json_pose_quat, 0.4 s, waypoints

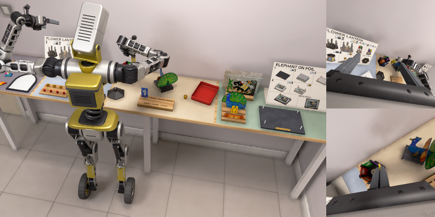R 496 -160 240, 50 -23 -83, -42 -91 0, 2. L 325 308 529, 74 -45 -51, -26 -88 40, 110. Base. Camera -1220 -496 1376, 73 5 -69, 9 -100 3
{"right": {"position": [0.496, -0.160, 0.240], "rotation": [0.062, 0.935, -0.205, 0.283], "gripper": 0.002}, "left": {"position": [0.325, 0.308, 0.529], "rotation": [0.245, 0.868, -0.026, 0.431], "gripper": 0.110}, "base": [0.000, 0.000, 0.000]}

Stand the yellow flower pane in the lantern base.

{"right": {"position": [0.509, -0.146, 0.237], "rotation": [0.095, 0.906, -0.308, 0.275], "gripper": 0.000}}
